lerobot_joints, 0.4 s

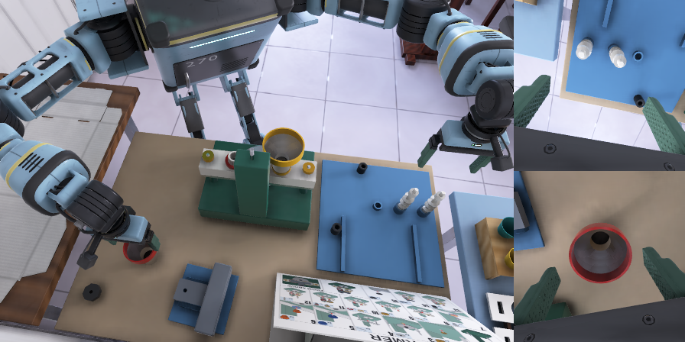R joints 124 61 -95 100 91 -87 70, 521 -358 124, 0 1 -100, -51 -86 -1, 93. L joints 132 38 -91 56 94 -97 -12, 656 363 230, 2 -1 -100, -50 -86 0, 104. Torso joints 333. Base. Camera 859 -180 871, -47 18 -86, 38 93 -1
{"right_j1.pos": 124.5, "right_j2.pos": 61.1, "right_j3.pos": -95.2, "right_j4.pos": 100.2, "right_j5.pos": 90.9, "right_j6.pos": -86.5, "right_j7.pos": 69.6, "right_grip.pos": 84, "left_j1.pos": 131.6, "left_j2.pos": 37.7, "left_j3.pos": -90.7, "left_j4.pos": 55.8, "left_j5.pos": 93.5, "left_j6.pos": -97.3, "left_j7.pos": -11.9, "left_grip.pos": 95, "t1.pos": 332.7, "forward.pos": 0.0, "left.pos": 0.0, "turn_left.pos": 0.0}

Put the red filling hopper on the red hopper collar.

{"right_j1.pos": 122.4, "right_j2.pos": 61.1, "right_j3.pos": -95.6, "right_j4.pos": 100.3, "right_j5.pos": 89.3, "right_j6.pos": -84.5, "right_j7.pos": 69.9, "right_grip.pos": 84, "left_j1.pos": 131.6, "left_j2.pos": 37.7, "left_j3.pos": -90.7, "left_j4.pos": 55.7, "left_j5.pos": 93.5, "left_j6.pos": -97.3, "left_j7.pos": -11.9, "left_grip.pos": 95, "t1.pos": 332.7, "forward.pos": 0.0, "left.pos": 0.1, "turn_left.pos": 0.0}
